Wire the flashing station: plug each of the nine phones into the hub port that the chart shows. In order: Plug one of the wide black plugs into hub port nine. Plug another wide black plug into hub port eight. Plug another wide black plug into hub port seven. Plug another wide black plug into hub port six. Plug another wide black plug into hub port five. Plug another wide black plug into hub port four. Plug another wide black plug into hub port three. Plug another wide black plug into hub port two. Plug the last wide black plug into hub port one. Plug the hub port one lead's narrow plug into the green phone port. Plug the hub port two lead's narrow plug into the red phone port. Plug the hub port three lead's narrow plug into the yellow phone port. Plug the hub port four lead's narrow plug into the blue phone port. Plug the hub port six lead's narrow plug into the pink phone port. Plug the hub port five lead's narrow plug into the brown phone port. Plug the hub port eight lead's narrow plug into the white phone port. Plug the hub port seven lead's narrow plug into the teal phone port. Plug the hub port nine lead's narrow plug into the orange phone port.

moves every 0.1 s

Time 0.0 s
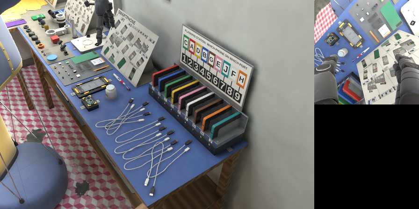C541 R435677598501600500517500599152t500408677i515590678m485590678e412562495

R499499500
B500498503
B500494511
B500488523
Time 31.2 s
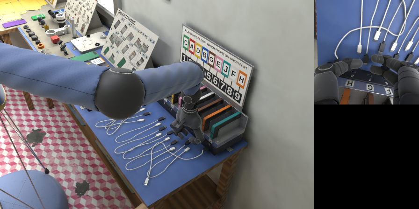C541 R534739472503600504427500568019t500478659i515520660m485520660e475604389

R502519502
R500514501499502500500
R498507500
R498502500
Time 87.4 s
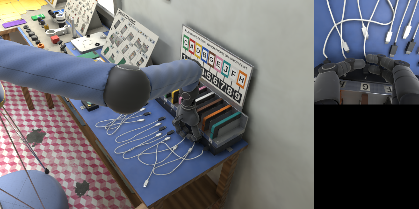C541 R534742479505600501437502578004t500485658i515507660m485516660e478606396

R498498501
R498499501
R499499501
R500499502
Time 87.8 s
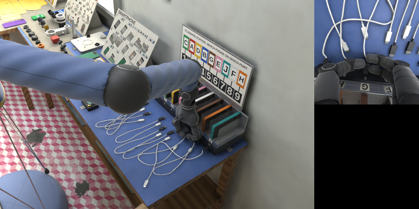C541 R534742480505600502437502578004t500485658i515507660m485516660e478607396

hold
R500498501
hold
hold
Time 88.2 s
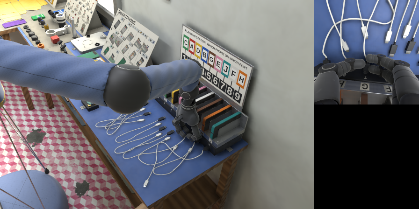C541 R534742480505600502437502578004t500485658i515507660m485516660e478607396

Rt500510495i500493496m500490496
R500499502t500514492i500489494m500486494
R501498502t500515491i500489493m500486493
R502498503m500485493
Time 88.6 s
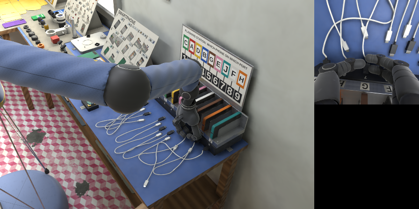C541 R535742480505600502437502578003t500485658i515505659m485516660e478607396

R503498504t500515491
R504499505
R504499505i500490493
R504498505
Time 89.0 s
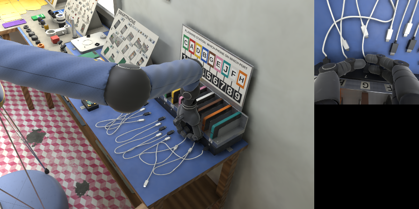C541 R536742480505600502437502578003t500486658i515505659m485516660e479607397

R505498505
hold
hold
hold
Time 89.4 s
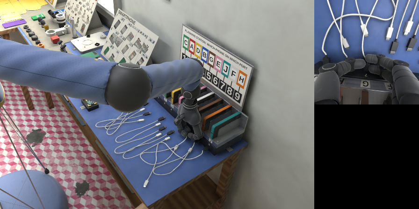C541 R536742481505600502437502578003t500486659i515505659m485516660e479607398

R500498502
R499498501t500512492i500494495m500487494
Rt500503497i500504498m500495497
R499498502t500495500i500512500m500501499
